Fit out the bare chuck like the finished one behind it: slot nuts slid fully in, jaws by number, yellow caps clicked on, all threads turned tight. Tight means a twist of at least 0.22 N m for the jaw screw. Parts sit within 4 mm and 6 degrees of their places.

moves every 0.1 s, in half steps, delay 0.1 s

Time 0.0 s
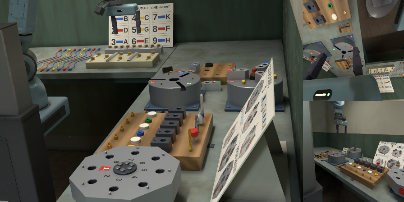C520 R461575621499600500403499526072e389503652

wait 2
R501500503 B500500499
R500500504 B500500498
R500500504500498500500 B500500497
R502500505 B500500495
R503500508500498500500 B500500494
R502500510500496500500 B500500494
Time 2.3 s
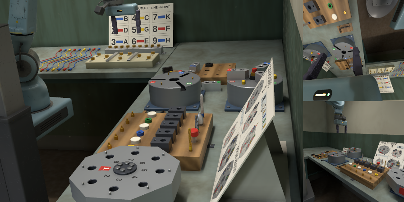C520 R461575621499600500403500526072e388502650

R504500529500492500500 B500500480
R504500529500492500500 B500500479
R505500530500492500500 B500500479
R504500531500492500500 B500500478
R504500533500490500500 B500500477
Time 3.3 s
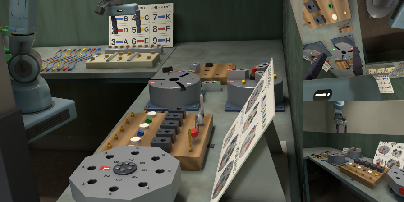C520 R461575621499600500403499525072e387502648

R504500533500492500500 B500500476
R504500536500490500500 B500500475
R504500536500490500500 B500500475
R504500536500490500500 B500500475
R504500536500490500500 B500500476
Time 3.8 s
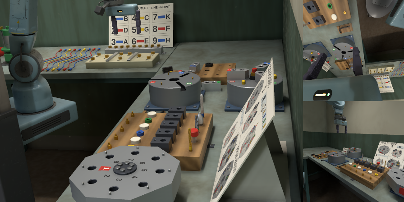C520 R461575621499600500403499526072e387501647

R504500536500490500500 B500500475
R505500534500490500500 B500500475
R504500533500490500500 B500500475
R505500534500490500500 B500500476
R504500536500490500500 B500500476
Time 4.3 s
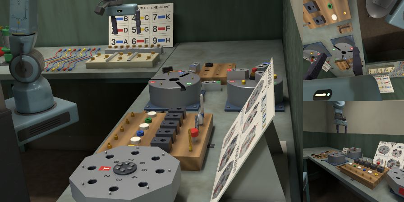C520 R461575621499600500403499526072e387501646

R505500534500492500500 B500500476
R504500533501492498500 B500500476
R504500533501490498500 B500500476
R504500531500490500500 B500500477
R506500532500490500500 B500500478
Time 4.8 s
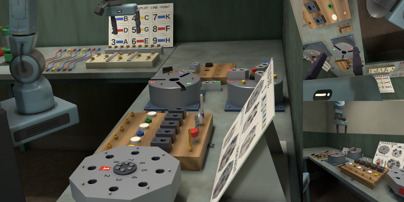C520 R461575621500600500403500526072e386501645

R504500531500492500500 B500500478
R503498530500492500500 B500500478
R503500530500492500500 B500500479
R504500529500492500500 B500500480
R504500527500492500500 B500500480
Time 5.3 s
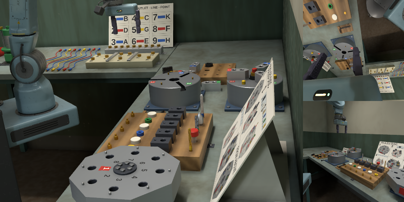C520 R461575621500600500403500526072e386501644

R504500527500492500500 B500500481
R504500527500494500500 B500500482
R504500524500494500500 B500500483
R502500523500492500500 B500500483
R502500523500494500500 B500500484
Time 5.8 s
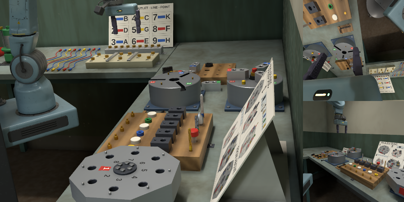C520 R461575621500600500404500526072e386501643

R503500521500494500500 B500500485
R504500520500494500500 B500500486
R504500518500496500500 B500500487
R503500517500496500500 B500500488
R502500514502496501500 B500500489
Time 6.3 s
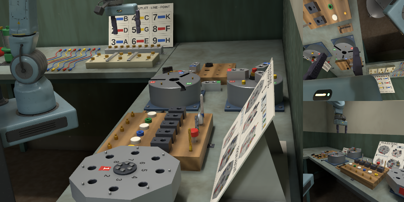C520 R461575621500600500404500527072e386500642

R502500514500496500500 B500500489
R503500513500496500500 B500500490
R503500513500496500500 B500500492
R502500510 B500500493
R500500509500498500500 B500500494
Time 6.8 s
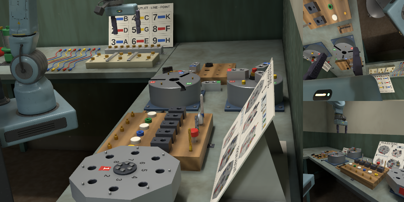C520 R461575621499600500404500526072e386500641

R501500507500498500500 B500500494
R501500507500498500500 B500500496
B500500497
R501500503
hold
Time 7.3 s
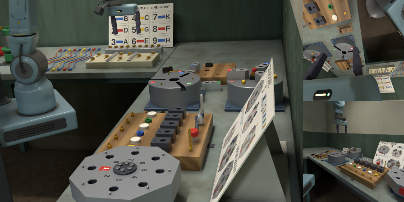C520 R461575621499600500404500527072e386500641

hold
hold
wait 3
R504506511500500500460
R509516527500498500460
R516530548500494500460
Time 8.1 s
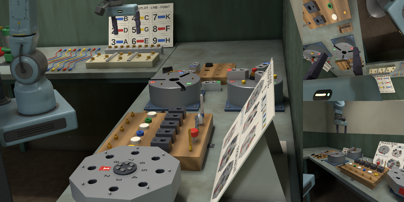C520 R462576622500600500404500527066e386500641

R524542568500488500465
R530552584500476500500
R532560597500464500500
R533562599500456500500
R534560597501452498500
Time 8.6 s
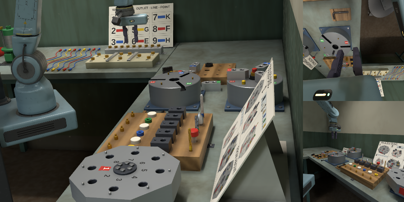C520 R470591647499600499400499500025e398503645

R533560599501450498500
R535562600500448500500
R536562598500448500500
R535562600501448498500
R533558599501450498500
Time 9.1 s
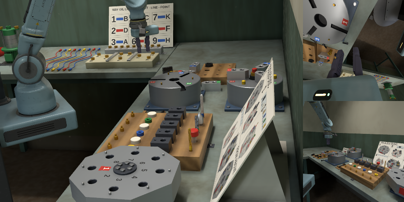C520 R479606671499600499409499457025e413508651

R534560602500448500500
R535562600502448501500
R534562597503448499500
R534560597501448498500
R535562600501450498500
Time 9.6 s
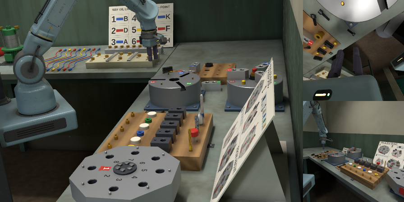C520 R489625701500600500445500417025e435524665

R535560600500454500500
R533558595500462500500
R530554587501472498500
R528546574501484498500
R521532553501494498500
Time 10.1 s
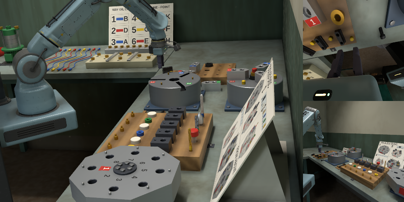C520 R498640726500600500474500404025e448543680

R511520532500498500500
R504508513
hold
hold
hold
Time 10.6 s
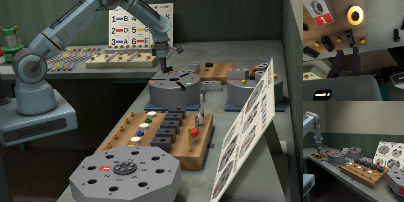C520 R499643731500600500475500403025e450547684

hold
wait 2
R503508499
R503518499
R503534499
R503540499
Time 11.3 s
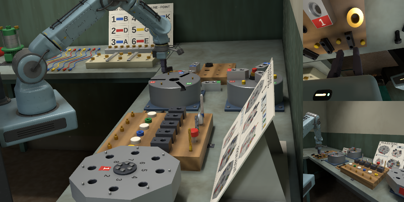C520 R500646730500600500474500403025e450548684

R503536499
R502524501501498498491
R501512503
R501504503500500500500
hold
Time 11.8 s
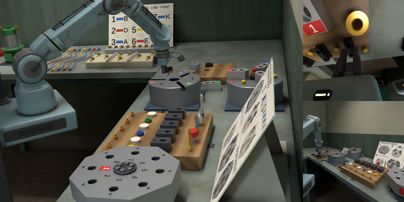C520 R500653730500600500475500403016e453553685

hold
R500498500500500500484
hold
R500500500
hold
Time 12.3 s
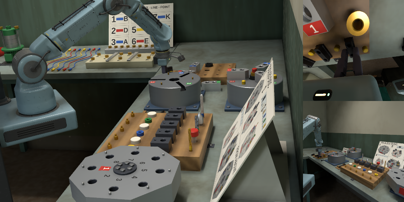C520 R500653731500600500475500403014e453553685

hold
hold
R500488500
R501472498500504500500
R507452490500518500500
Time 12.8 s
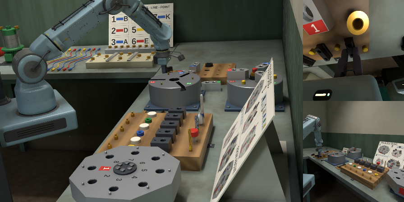C520 R500651731500600500475500403013e452552685

R514440480500536500500
R522442469500558500500
R530454462500576500500
R537466453500586500500
R539476448500590500500
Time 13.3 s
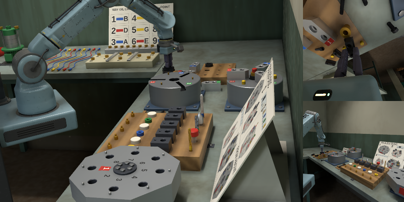C520 R507637721500600500425500434013e449544681

R542484447500590500500e501500498
R543492445500590500500e504504500
R545496446500590500500e508510497
R544500444500590500500
R544506444500590500500
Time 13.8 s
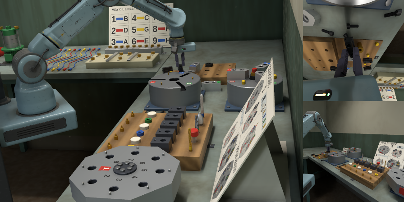C520 R518634708500600500400500506013e450545680

R544506444500588500500
R543500445501572498500
R541496449501556498500
R532494458500534500500
R520494474500512500500
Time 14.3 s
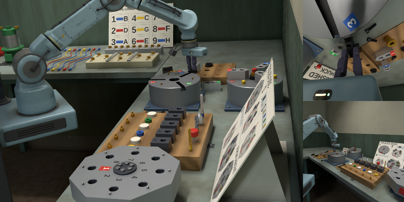C520 R529635693501600500427500568013e455551678

R510496489500502500500
R504498497
R500500500500500500500
R498498499
hold
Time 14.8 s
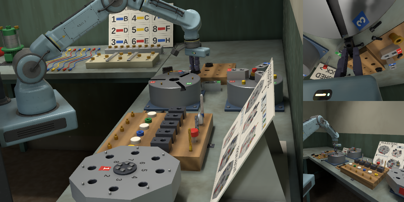C520 R531634691500600500428500570013e456552676

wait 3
R499498497501500503500
R498498495
R497500492503502504500
R494498490
R492498489501500503500
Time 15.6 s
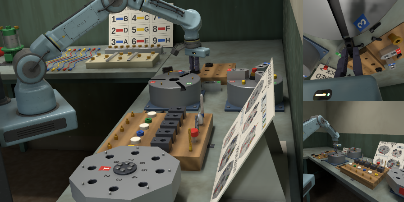C520 R530634689498600502429497570013e457552674

R493498492
R493500492
R491498491
R489498490
R491498491
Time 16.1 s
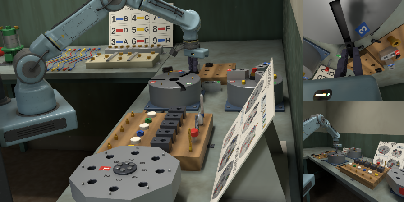C520 R529634687498600502429497570013e456550674

R491498491
R489498490
R489498490
R490498488
R502498501
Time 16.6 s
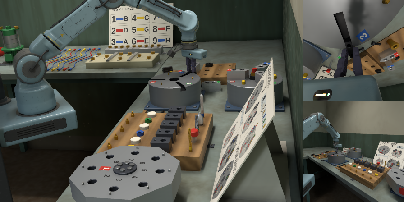C520 R527634686498600502429497570013e455547673

hold
hold
hold
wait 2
R498498499
R496498498
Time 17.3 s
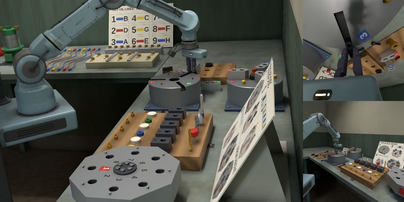C520 R527634686497600502429497570013e455548673

R496498496
R495498493
R493498492
R493498492
R493498492
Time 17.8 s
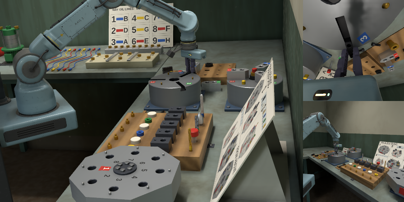C520 R526634684497600502429497570013e454547672

R491498491
R491498491
R491498491498500499500
R491498491
R490498493
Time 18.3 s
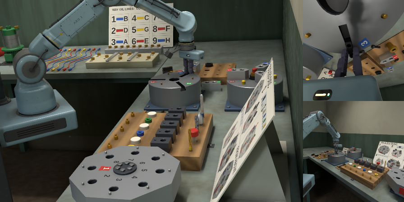C520 R524634682497600501429497570013e453544671

R493498492
R493498492
R491498491
R491498491
R491498491
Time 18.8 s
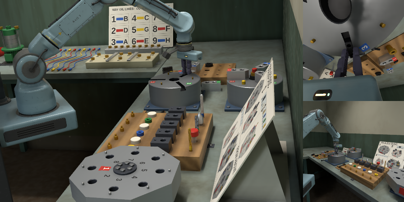C520 R521634680498600501429498570013e452542670

R492498494
R492498494
R491498491
R493498492
R494498495
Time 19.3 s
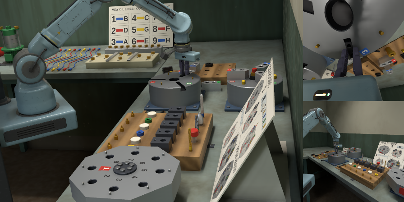C520 R519634678498600501429498570013e451540669

R494498495
R494498495
hold
hold
R498498499
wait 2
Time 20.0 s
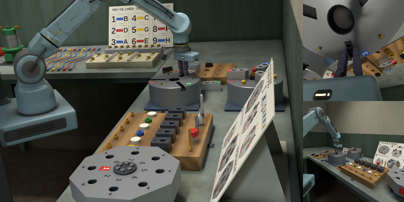C520 R518634677498600501429498570013e450539669

hold
R500498500
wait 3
R500500500500500500510
R500500500500500500509
hold
hold
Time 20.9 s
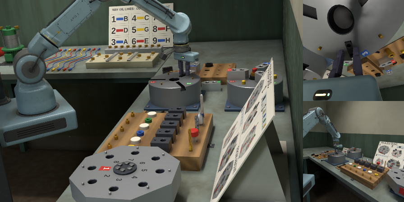C520 R518634677498600501429498570023e450539669

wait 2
R495486502
R490472506
R487468530500506500500
R489476557500514500503
R490494587498530499500
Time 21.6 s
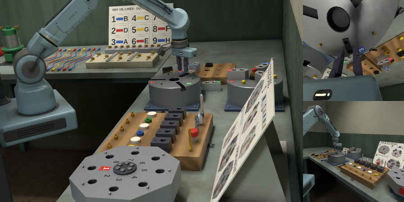C520 R516629680498600501430497572023e447537670

R488510608498546499500
R489524620500554500500
R491528621500558500500
R489528620500560500500
R489528620500558500500
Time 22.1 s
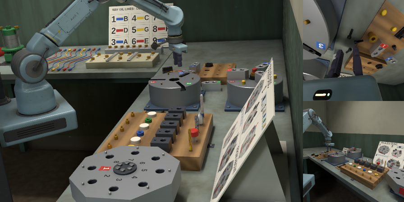C520 R514632709499600501466499594026e444544689

R488528622498558499500
R489528620498558499500
R490524609501546498500
R492520597501532498500
R494514571500518500500
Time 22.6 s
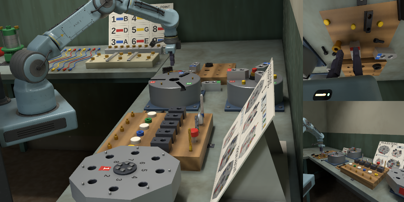C520 R511639741500600500517500599026e441561708

R496508543
R500502518
hold
hold
hold
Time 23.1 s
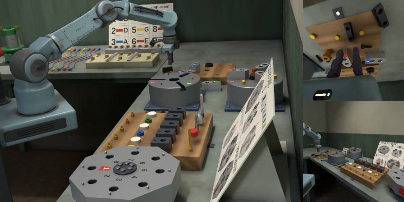C520 R510641752500600500525500597026e441570713

hold
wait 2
R495510502
R487524504
R479538507502502501500
R476542508
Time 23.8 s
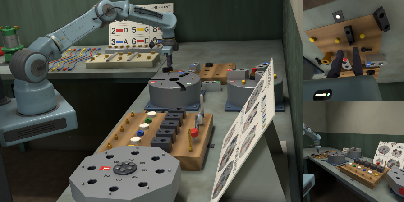C520 R508645752500600500525500597026e440570713

R484540505
R495532502500500500490
R501518498
hold
R499498497
